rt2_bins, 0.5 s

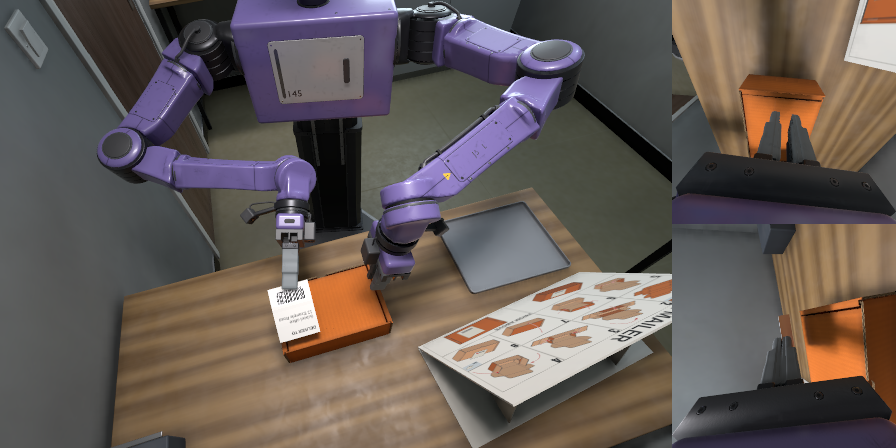R 558 -71 996, 92 -5 -39, -39 -9 -92, 0. L 551 93 977, 8 -19 -98, 99 15 5, 14. Base. Camera 839 37 1579, -57 -2 -82, 3 100 -5

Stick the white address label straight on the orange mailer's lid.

0 115 153 96 126 138 128 255 154 62 115 109 129 138 217 128 128 128
